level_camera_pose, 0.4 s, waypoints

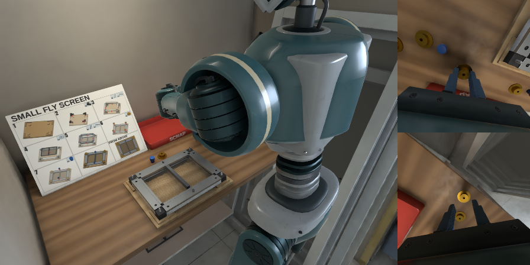R 114 588 1050, 0 100 0, 100 0 -3, 39. L -27 611 942, 0 100 1, -72 1 -69, 25. Base. Camera 1479, -2 54 84, 100 4 0
R528647513500600500600500497039 L493653485500600501428501431025 B500500500

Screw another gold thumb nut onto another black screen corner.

L481643470500600501458501409014 B499500500
